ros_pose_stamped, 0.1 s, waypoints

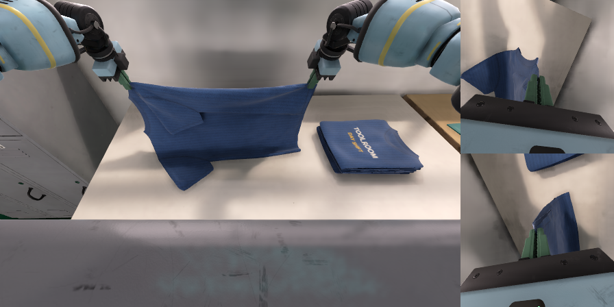R 662 -281 1095, 29 0 -96, -96 1 -29, 4. L 659 355 1092, 29 -1 -96, 96 1 29, 4. Base. Head 0 52. Camera 92 0 1432, 62 0 -79, 0 -100 0
right_pose: {position: {x: 0.6623, y: -0.2811, z: 1.0949}, orientation: {x: -0.696, y: 0.703, z: -0.105, w: 0.106}}
right_gripper: {position: 0.0036}
left_pose: {position: {x: 0.6594, y: 0.3549, z: 1.0920}, orientation: {x: 0.698, y: 0.701, z: 0.099, w: 0.107}}
left_gripper: {position: 0.0036}
base: {forward: 0.0000, left: 0.0000, turn_left: 0.000}
head: {pan: 0.000, tilt: 0.908}

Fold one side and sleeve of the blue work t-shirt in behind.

right_pose: {position: {x: 0.6625, y: -0.2810, z: 1.0952}, orientation: {x: -0.695, y: 0.704, z: -0.104, w: 0.105}}
right_gripper: {position: 0.0024}
left_pose: {position: {x: 0.6598, y: 0.3552, z: 1.0932}, orientation: {x: 0.699, y: 0.701, z: 0.097, w: 0.106}}
left_gripper: {position: 0.0000}
base: {forward: 0.0008, left: 0.0005, turn_left: 0.000}
head: {pan: -0.011, tilt: 0.910}
